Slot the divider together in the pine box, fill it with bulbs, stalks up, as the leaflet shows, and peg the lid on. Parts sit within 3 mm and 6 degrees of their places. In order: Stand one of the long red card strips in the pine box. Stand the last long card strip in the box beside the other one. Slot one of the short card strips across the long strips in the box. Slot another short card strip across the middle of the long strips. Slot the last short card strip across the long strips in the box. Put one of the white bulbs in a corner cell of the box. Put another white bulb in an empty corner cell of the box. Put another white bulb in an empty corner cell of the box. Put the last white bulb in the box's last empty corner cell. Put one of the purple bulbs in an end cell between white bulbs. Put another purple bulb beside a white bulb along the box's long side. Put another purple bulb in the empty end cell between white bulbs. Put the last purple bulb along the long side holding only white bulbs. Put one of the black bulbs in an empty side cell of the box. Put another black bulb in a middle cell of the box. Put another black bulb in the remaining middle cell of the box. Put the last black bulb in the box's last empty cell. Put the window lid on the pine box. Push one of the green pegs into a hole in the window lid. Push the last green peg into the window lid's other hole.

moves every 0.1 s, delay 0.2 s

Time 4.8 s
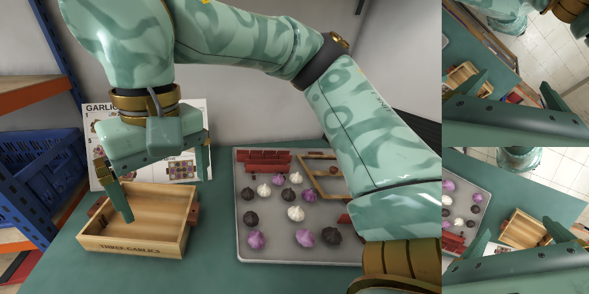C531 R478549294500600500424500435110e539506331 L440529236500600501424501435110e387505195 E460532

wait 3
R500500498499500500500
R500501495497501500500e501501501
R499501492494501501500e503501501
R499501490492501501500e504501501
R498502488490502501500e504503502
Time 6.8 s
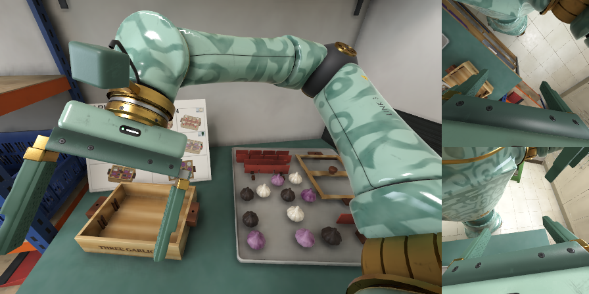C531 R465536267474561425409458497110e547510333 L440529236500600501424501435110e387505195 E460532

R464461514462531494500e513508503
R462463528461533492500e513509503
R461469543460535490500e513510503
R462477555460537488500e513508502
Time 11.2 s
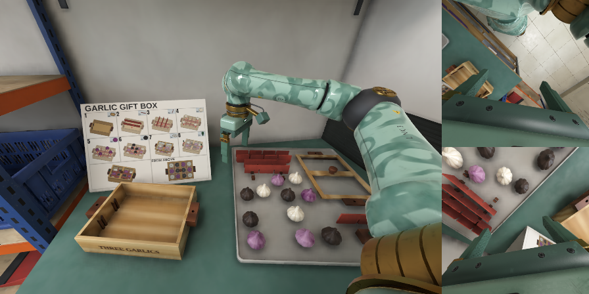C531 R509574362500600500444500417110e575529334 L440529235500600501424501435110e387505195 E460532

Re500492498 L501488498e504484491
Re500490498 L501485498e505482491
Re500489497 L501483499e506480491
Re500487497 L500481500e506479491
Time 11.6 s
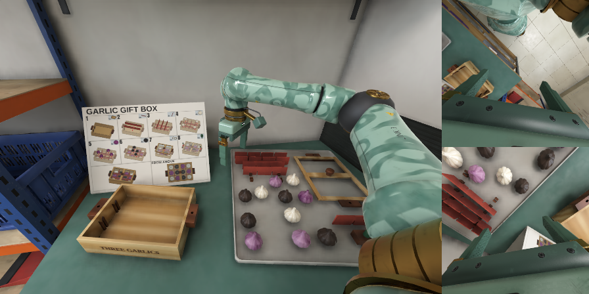C531 R507579364500600500444500417110e573531335 L438529237500600501424501435110e387503194 E460532

Re500486497 L500479500e506477491
Re499486497 L501479499e506477491
R501499499e499487497 L501480499e506478492
Re499488497 L500481500e505479493
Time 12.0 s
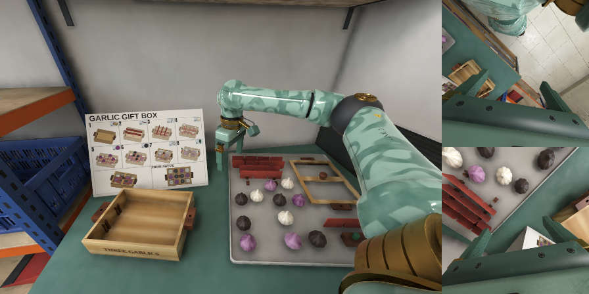C531 R504587368500600500444500417110e570533337 L436529240500600501424501435110e387502193 E460532

Re499488497 L499483500e504480493
Re499489498 L500486500e504483494
R501499499e499492498 L500489500e503488496
Re500495499 L500492501e502492497
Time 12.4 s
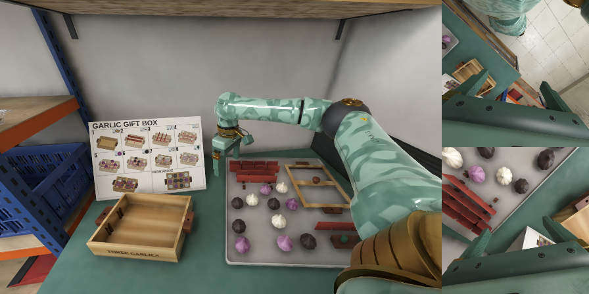C531 R502595370500600500444500417110e567536339 L433530243500600501424501435110e387502193 E460532

Le501495498
hold
L500499499
hold
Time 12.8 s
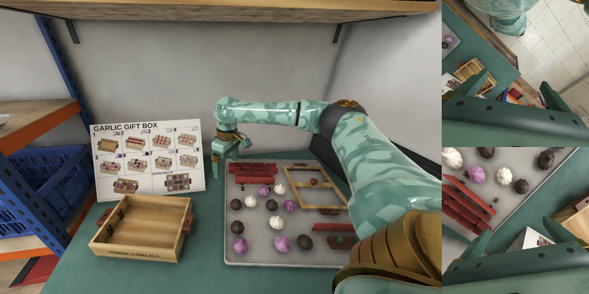C531 R501597371500600500444500417110e566537339 L433530244500600501424501435110e387502193 E460532

hold
R505500504500498500500
R511503510500494500500
R520507519500490500500
R528510526500486500463
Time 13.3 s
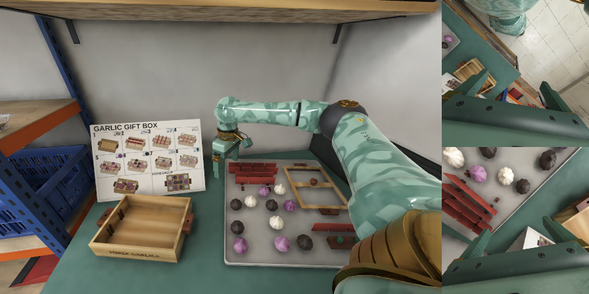C531 R503597373500600500448500415110e567537339 L432530244500600501424501435110e387501193 E460532

R533513530500484500500
R534515532500483500460
R535517533501483500460
R534518532501483500460
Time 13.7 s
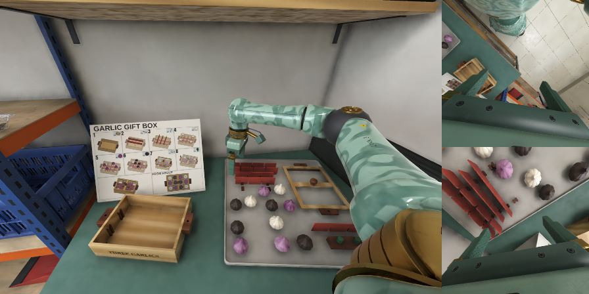C531 R516603385500600499467499405108e570541338 L432530244500600501424501435110e387501193 E460532

R533519531501483500460
R530518528501484499468
R523514522501488499500
R515509514501493500500
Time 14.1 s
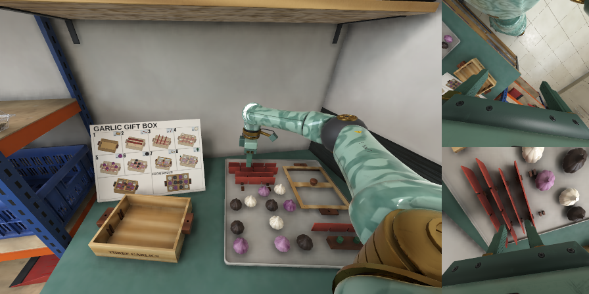C531 R529611398500600499491499400036e569546338 L432530244500600501424501435110e387501193 E460532

R507504506501497500500
R502501502
hold
R500500500500500500500
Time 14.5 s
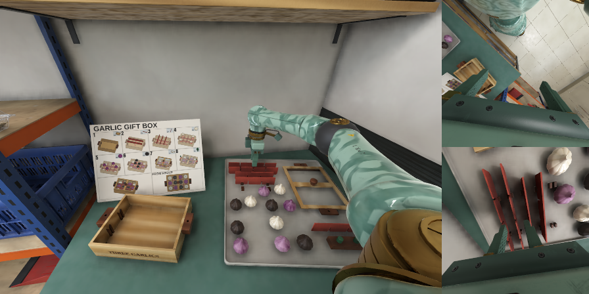C531 R533613402500600500498500400036e567548339 L432530244500600501424501435110e387501193 E460532

hold
hold
R500505499500500500483
R500511498
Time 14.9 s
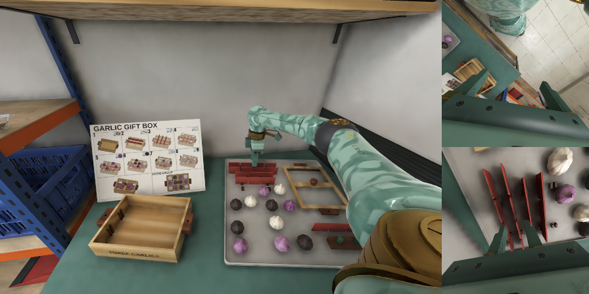C531 R533614402500600500498500400036e567548339 L432530244500600501424501435110e387501193 E460532

R501515498
R501516499
R501515499
R500511500
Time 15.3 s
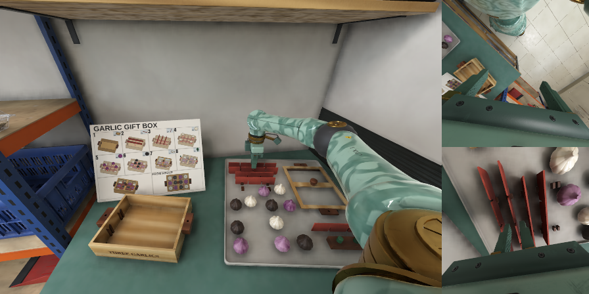C531 R533619401500600500498500400019e566550339 L433530244500600501424501435110e387501193 E460532

R500507500
R500504500
R500502499
hold
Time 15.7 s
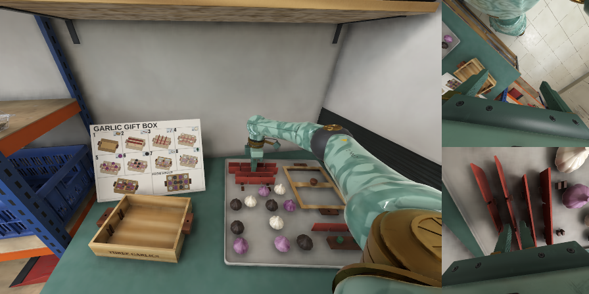C531 R533623402500600500498500400019e565552339 L433530244500600501424501435110e387501193 E460532

hold
R500499500500499500481
hold
hold
hold
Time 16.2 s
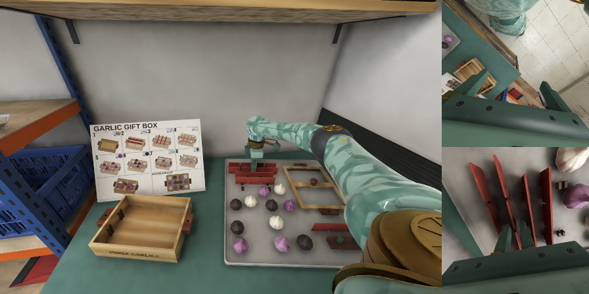C531 R533623402500600500499500400005e565552339 L433530244500600501424501435110e387501193 E460532

hold
hold
R501492499
R500483499e504489500
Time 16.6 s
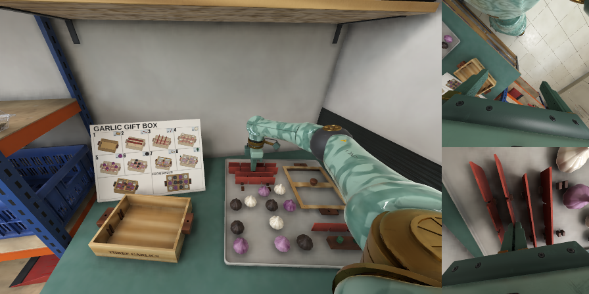C531 R533623402500600500499500400002e565552339 L433530244500600501424501435110e387501193 E460532

R498470498
R494463495
R484467485
R473477475500499500500
